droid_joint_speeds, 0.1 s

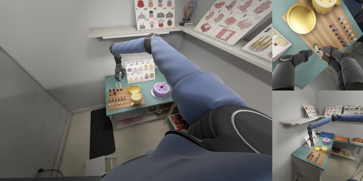R joints 92 23 -117 53 -72 23 4, 966 -283 203, -11 7 -99, -47 87 11, 30, tips 0 -27 176, 15 25 178, -15 25 178. Torso joints 914. Base. Camera 131 -45 910, 60 -32 -73, -48 -88 0

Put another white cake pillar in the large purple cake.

[-0.07, -0.43, -0.28, -0.50, 0.14, 0.32, 0.02, 0.80, 0.000, 0.000, 0.000, 0.000, 0.000, 0.000, 0.000, 0.000, 0.000, 0.013, 0.000, 0.000, 0.00]
